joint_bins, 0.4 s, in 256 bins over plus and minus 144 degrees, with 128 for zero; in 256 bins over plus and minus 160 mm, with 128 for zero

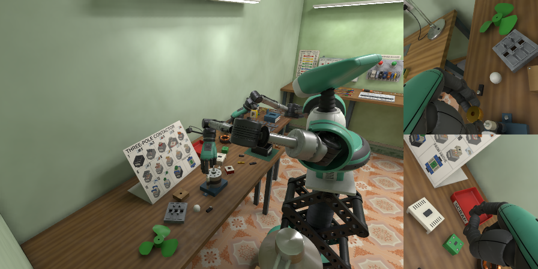R joints 56 53 -37 122 57 -86 31, 492 -168 999, 0 -1 -100, 94 34 0, 0, tips 33 78 94, 29 110 121, 5 40 64, -10 37 58, -22 37 55. L joints 119 32 -122 87 97 -105 155, 510 241 950, -1 -4 -100, 32 -95 4, 18, tips 15 -30 125, 23 -62 125, 6 -63 125, -10 -43 56, -22 -42 51. Torso joints 242. Base. Camera 112 1028 1578, 42 -79 -44, -89 -45 -4

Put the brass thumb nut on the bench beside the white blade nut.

128 128 128 128 128 128 128 0 128 128 128 128 128 128 128 128 128 128 128 128 128 128 128 133 140 125 145 108 142 100 7 129 128 127 128 128 128 128 128 128 128 128 128 128 128 128 128 128 128 128
